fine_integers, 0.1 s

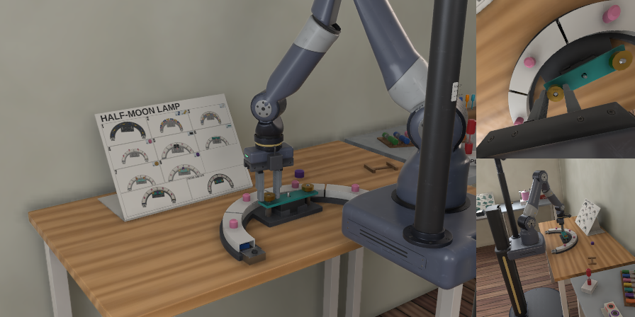R 368 210 70, 1 0 -100, -20 -98 0, 31. Base. Camera -697 984 612, 80 -51 -32, -55 -84 -1
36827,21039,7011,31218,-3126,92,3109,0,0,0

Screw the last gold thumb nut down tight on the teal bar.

36798,21074,6967,29618,-10470,161,2121,21,-17,2
